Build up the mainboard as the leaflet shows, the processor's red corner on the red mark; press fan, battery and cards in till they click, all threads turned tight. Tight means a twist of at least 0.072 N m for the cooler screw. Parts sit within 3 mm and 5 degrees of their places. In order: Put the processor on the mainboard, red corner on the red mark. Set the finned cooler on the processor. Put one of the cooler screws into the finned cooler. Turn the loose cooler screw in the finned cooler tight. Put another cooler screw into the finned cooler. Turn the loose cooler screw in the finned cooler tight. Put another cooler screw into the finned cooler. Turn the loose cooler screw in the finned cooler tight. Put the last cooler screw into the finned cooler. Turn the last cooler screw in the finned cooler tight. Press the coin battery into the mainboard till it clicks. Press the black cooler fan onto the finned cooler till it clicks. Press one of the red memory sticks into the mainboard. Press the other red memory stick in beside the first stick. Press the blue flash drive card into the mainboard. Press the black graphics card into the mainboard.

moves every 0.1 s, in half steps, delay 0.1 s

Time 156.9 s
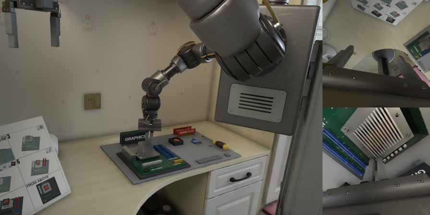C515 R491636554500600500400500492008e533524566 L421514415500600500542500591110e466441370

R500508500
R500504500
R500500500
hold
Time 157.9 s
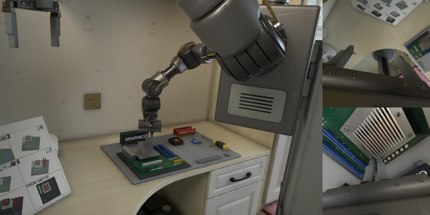C515 R491637554500600500400500492008e533524566 L422514415500600500542500591110e466441370

R500500500500624500500
R500500500500626500500
R500500500502628501500
R500500500502626501500
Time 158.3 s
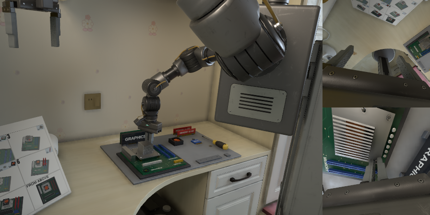C515 R491637554501600500427501568008e538530568 L422514415500600500542500591110e466441370

R500500500499628502500
R500500500499628502500
R499500502500626500500
R499500502500628500500
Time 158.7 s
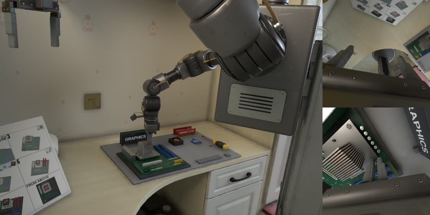C515 R491637554500600499493501600008e541534568 L421514415500600500542500591110e466441370

R499500502500628500500
R499500502500628500500
R499500502500628500500
R499500502500626500500e510518497
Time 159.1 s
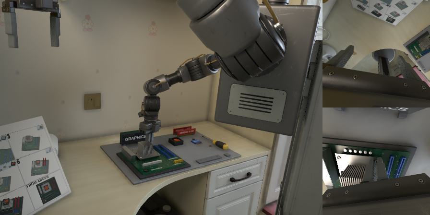C515 R491637554500600499572501570008e544540568 L421514415500600500542500591110e466441370

R499500502500626500500
R499500502500628500500
R499500502500628500500
R499500502500626500500
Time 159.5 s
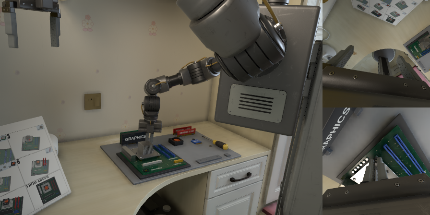C515 R491637554499600499600501491008e546544567 L421514415500600500542500591110e466442370

R500500500500626500500e499510494
R500500500501626498500
R500500500501628498500e494496498
R500500500500628500500e496498499
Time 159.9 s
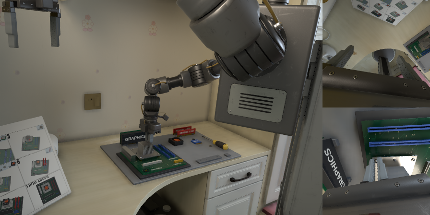C515 R491637554499600500550501413008e546547566 L421514415500600500542500591110e465441370

R500502500500628500500e497496500
R500502500500626500500e498500499
R500502500500628500500e498502499
R500502500500626500500
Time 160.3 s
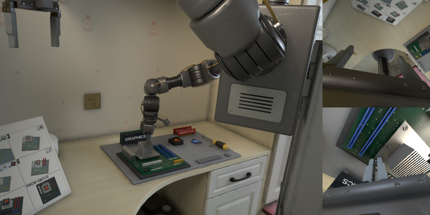C515 R491637554500600501467501406008e546547566 L422514415500600500542500591110e466442370

R500502500500628500500
R500502500499620502500
R500502500499578502500
R500502500500534500500
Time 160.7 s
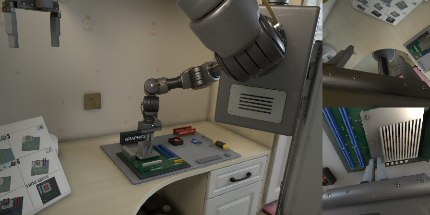C515 R491637554500600500408500460008e547550564 L421514415500600500542500591110e466442370

hold
hold
R500502500500500500506
hold
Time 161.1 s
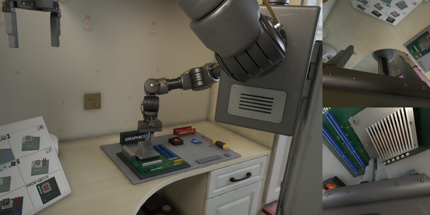C515 R491637554500600501406500467008e547550564 L422514415500600500542500591110e466442370

hold
hold
R498498499500492500500
R498498499500450500500
